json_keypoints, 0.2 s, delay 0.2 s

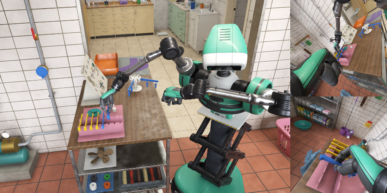R 545 -470 147, 21 25 -94, 77 -64 0, 2, tips 15 39 124, 24 55 125, 6 56 124, -10 41 57, -22 41 51. L 453 -79 305, 0 -36 -93, -2 93 -36, 0, tips 21 -44 80, 17 -48 124, 6 -44 74, -10 -40 66, -22 -39 60. Base. Camera 1230 525 907, -62 -61 -49, -69 72 -4
{"right": {"points": [519.8, -500.2, 260.3, 536.8, -463.2, 146.9, 553.6, -477.0, 147.0], "thumb": [15.2, 38.7, 124.0], "index": [23.8, 55.2, 125.3], "middle": [5.6, 55.6, 124.3], "ring": [-10.1, 41.3, 56.6], "little": [-21.7, 41.3, 51.2]}, "left": {"points": [453.5, -36.1, 417.3, 453.0, -69.9, 301.7, 453.3, -88.6, 308.9], "thumb": [20.7, -43.9, 80.3], "index": [17.2, -47.6, 124.5], "middle": [5.8, -43.7, 74.3], "ring": [-9.9, -40.0, 66.4], "little": [-22.1, -38.6, 59.7]}, "base": [0.0, 0.0, 0.000]}

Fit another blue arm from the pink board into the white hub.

{"right": {"points": [463.1, -532.6, 318.3, 481.0, -496.3, 204.9, 496.3, -509.1, 204.9], "thumb": [16.2, 49.3, 120.0], "index": [22.6, 49.7, 123.3], "middle": [5.4, 51.8, 122.5], "ring": [-10.3, 43.5, 55.4], "little": [-21.3, 41.2, 51.2]}, "left": {"points": [452.8, -36.7, 417.2, 452.3, -70.4, 301.6, 452.7, -89.1, 308.8], "thumb": [20.6, -44.3, 80.2], "index": [17.5, -48.3, 124.4], "middle": [5.9, -43.1, 74.5], "ring": [-9.9, -40.0, 66.3]}, "base": [-0.1, -0.1, 0.000]}
